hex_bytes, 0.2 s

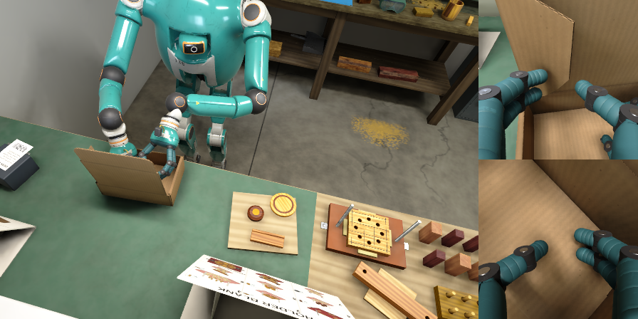R -306 941 589, 23 86 -46, -77 -14 -63, 29, tips 0 -20 143, 12 25 146, -12 27 145. L -212 817 551, -25 46 -85, -95 4 30, 33, tips 0 27 145, 12 -19 145, -12 -25 146. Base. Camera 962, 6 80 60, 100 -7 0

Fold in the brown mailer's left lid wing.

800800800800800800BAF8008008008008008008008008007547266BC6B681288FBB48008008008007E080A800800800800800800
